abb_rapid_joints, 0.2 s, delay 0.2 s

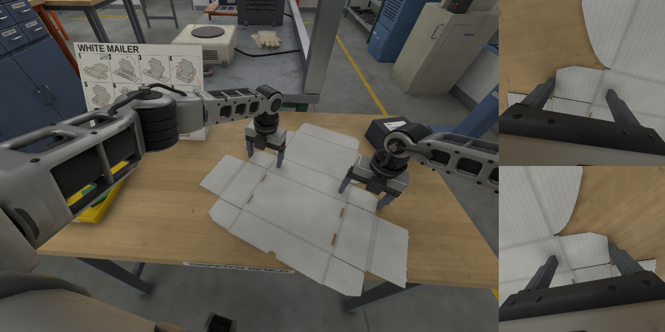R joints 76 36 -99 80 -97 70 -120, 499 -194 814, 1 3 -100, -25 -97 -3, 92. L joints 74 9 -92 44 84 -75 22, 570 96 814, -1 -3 -100, -23 -97 3, 92. Torso joints 427. Base. Head 16 49. Camera 115 21 1298, 64 18 -75, 27 -96 0
T_ROB_R: MoveAbsJ [76.2,35.9,-99.1,79.5,-97.4,69.8,-120.1], vmax, fine, tool0;
T_ROB_R: g_MoveTo 91.7;
T_ROB_L: MoveAbsJ [73.9,8.9,-92.2,43.5,83.8,-74.7,22.1], vmax, fine, tool0;
T_ROB_L: g_MoveTo 91.6;
Set_torso [427.3];
Set_base [0.0,0.0,0.0];
Set_head [15.5,48.7];

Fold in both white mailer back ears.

T_ROB_R: MoveAbsJ [77.1,35.9,-98.2,80.6,-96.5,70.2,-119.9], vmax, fine, tool0;
T_ROB_R: g_MoveTo 90.0;
T_ROB_L: MoveAbsJ [74.7,9.4,-91.3,45.6,84.5,-75.7,22.9], vmax, fine, tool0;
T_ROB_L: g_MoveTo 90.0;
Set_base [-0.1,0.1,0.0];
